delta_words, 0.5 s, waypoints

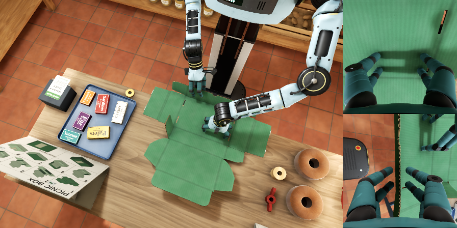R 91 1040 491, 13 86 -50, -33 -44 -84, 25, tips 19 -21 131, 19 20 131, -19 19 131, -19 -21 131. L 166 1084 319, 0 100 0, 94 0 -35, 80, tips 18 49 131, 19 -48 131, -19 -48 131, -19 48 131. Base. Camera 1960, -3 94 35, 100 3 0

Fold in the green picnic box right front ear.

R left 20 up 32 away 39 tipnear 5 ccw 15 tipleft 1 open 1t500499499i500500500m500500500r500499500 L right 2 down 12 tipaway 0 close 2t500498501i500501500m500501500r500499500 B500500500
